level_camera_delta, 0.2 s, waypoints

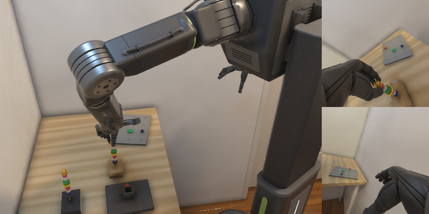R 272 676 1149, -49 86 -14, -76 -34 55, 81, tips 13 -10 103, 18 89 104, 3 90 105, -11 90 102, -24 88 86. L -172 738 868, 0 100 0, 38 0 -92, 11, tips 13 -28 105, 20 -52 105, 5 -51 105, -8 -34 55, -18 -33 50. Base. Camera 882, 0 57 82, 100 1 0

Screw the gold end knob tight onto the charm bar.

R500500500500500500500t500500500 L500500500500500500489t501487495i499505498m500505497r500500497l500500498 B500500500
